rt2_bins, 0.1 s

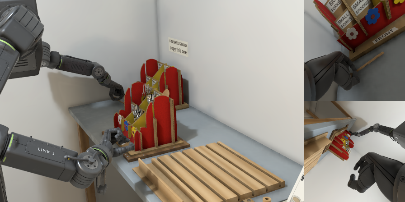R 318 -328 149, 99 13 -1, -13 99 11, 6, tips 14 26 90, 15 53 92, 5 36 62, -9 34 55, -18 33 50. L 510 531 -4, 1 0 -100, -95 -30 0, 0, tips 15 -32 90, 16 -44 92, 5 -37 54, -8 -34 50, -18 -33 44. Base. Camera 20 -1359 612, 32 90 -31, 93 -35 -6

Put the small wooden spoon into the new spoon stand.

0 128 128 128 128 128 128 235 128 128 128 128 128 128 128 128 128 128 128 128 128 128 128 128 128 129 128 128 128 255 128 128 128 128 128 128 128 128 128 128 128 128 128 128 128 128 128 128
